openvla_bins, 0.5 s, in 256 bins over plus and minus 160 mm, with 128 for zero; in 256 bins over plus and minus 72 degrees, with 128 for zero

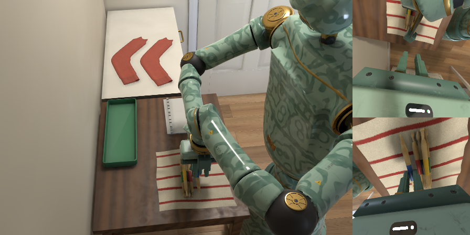R 70 181 1177, 2 70 72, -100 6 -3, 11. L 69 154 972, 1 69 72, 100 -6 5, 20. Base. Camera 1006, -1 -70 -71

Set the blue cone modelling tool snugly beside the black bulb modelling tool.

106 131 128 128 128 128 18 128 128 128 128 128 128 46 128 128 128
